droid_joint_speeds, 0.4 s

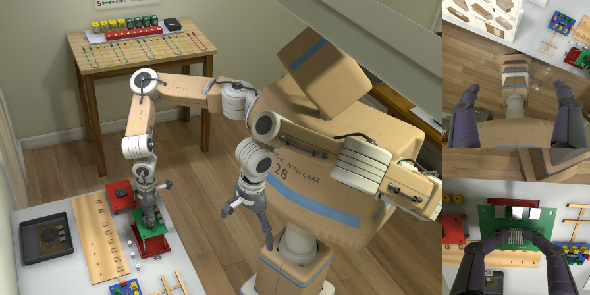R joints 82 72 -115 114 -61 -15 62, 264 -432 943, 0 0 -100, 40 92 0, 20, tips 0 -19 145, 0 18 146. L joints 129 -12 -95 91 -75 38 -74, 283 -21 1233, 0 0 -100, 0 -100 0, 126, tips 0 75 146, 0 -74 147. Torso joints 662. Base. Camera 915 409 2095, -60 -50 -62, -67 74 5

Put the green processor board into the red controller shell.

[-0.02, 0.06, -0.01, -0.03, 0.04, 0.01, -0.10, 0.96, 0.000, 0.000, 0.000, 0.000, 0.000, 0.000, 0.00, 0.00, 0.00, 0.00, 0.00, 0.00, 0.00, 0.00, 0.000, 0.000, 0.000, 0.000, 0.000, 0.000, 0.000, 0.000, 0.000, 0.000]
